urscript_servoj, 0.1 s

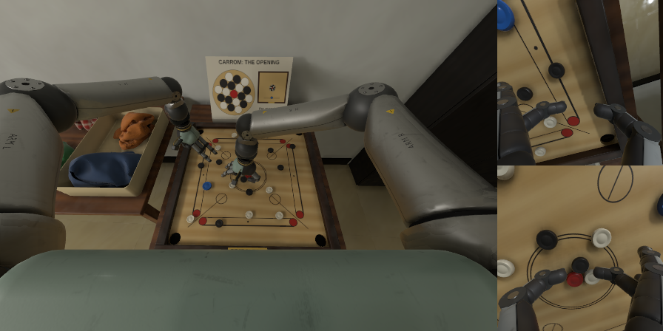R joints 86 8 -112 91 -64 -5 103, 477 24 26, 3 7 -100, 35 93 7, 36, tips 0 -28 129, 23 89 139, 0 26 130, -23 91 138. L joints 91 32 -114 75 -67 7 19, 610 257 58, 0 1 -100, 43 90 1, 37, tips 0 28 129, 23 -100 131, 0 -26 131, -23 -103 129. Torso joints 714. Base. Head 0 57. Camera 126 2 676, 54 0 -84, 0 -100 0
servoj([1.5074, 0.1408, -1.9470, 1.5936, -1.1121, -0.0929, 1.8037]) # right
rq_move(183) # right
set_thumb([0.000, -0.028, 0.129]) # right
set_index([0.023, 0.089, 0.139]) # right
set_middle([0.000, 0.026, 0.130]) # right
set_ring([-0.023, 0.091, 0.138]) # right
servoj([1.5962, 0.5568, -1.9948, 1.3047, -1.1775, 0.1146, 0.3268]) # left
rq_move(181) # left
set_thumb([0.000, 0.028, 0.129]) # left
set_index([0.023, -0.100, 0.131]) # left
set_middle([0.000, -0.026, 0.131]) # left
set_ring([-0.023, -0.103, 0.129]) # left
set_torso([0.714])
set_base([0.000, 0.000, 0.0000])
set_head([0.0004, 0.9954])

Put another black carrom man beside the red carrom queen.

servoj([1.5422, 0.1918, -1.9331, 1.6937, -1.1378, -0.0808, 1.8829]) # right
rq_move(181) # right
set_thumb([0.000, -0.029, 0.129]) # right
set_index([0.023, 0.100, 0.131]) # right
set_ring([-0.023, 0.102, 0.130]) # right
servoj([1.5939, 0.5593, -1.9927, 1.3176, -1.1765, 0.1072, 0.3365]) # left
set_index([0.023, -0.103, 0.128]) # left
set_middle([0.000, -0.026, 0.130]) # left
set_torso([0.712])
set_base([0.000, 0.000, 0.0001])
